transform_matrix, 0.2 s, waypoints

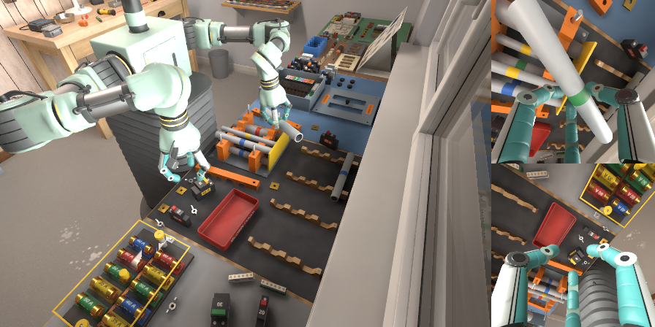R 449 -337 1011, 0 0 -100, -100 0 0, 50, tips 0 -33 147, 28 16 147, -29 17 147. L 515 76 914, 17 8 -98, 53 83 16, 33, tips 0 30 147, 17 -13 145, -17 -14 145. Base. Camera 812 -667 1492, -36 61 -70, 88 48 -4
right matrix: -0.001 -1.000 0.004 0.449 -1.000 0.001 0.000 -0.337 0.000 -0.004 -1.000 1.011; gripper: 0.050; thumb: 0.000 -0.033 0.147; index: 0.028 0.016 0.147; middle: -0.029 0.017 0.147
left matrix: -0.831 0.529 0.174 0.515 0.547 0.833 0.083 0.076 -0.101 0.164 -0.981 0.914; gripper: 0.033; thumb: 0.000 0.030 0.147; index: 0.017 -0.013 0.145; middle: -0.017 -0.014 0.145
base: 0.000 0.000 0.000

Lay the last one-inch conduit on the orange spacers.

right matrix: -0.001 -1.000 0.004 0.449 -1.000 0.001 -0.001 -0.337 0.001 -0.004 -1.000 1.011
left matrix: -0.968 0.241 0.065 0.437 0.244 0.968 0.050 0.083 -0.051 0.065 -0.997 0.912; gripper: 0.018; thumb: 0.000 0.017 0.142; index: 0.011 -0.006 0.141; middle: -0.011 -0.006 0.141
